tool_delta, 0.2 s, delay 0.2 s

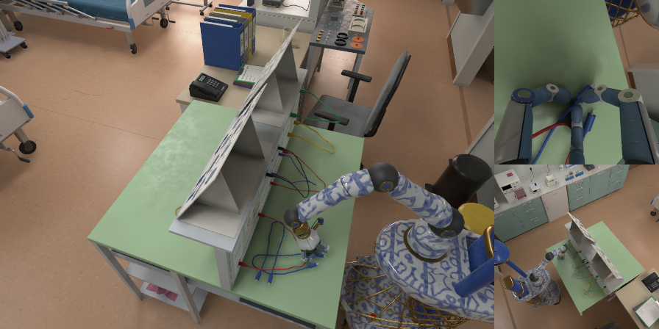R 279 1177 551, 45 88 -14, 18 -24 -96, 18, tips 0 -17 132, 14 9 132, -15 9 133. Base. Camera 1185, 0 75 66, 100 0 0

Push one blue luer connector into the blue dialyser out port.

R499498504500500500497t500505500i498497501m500500500 B500500500
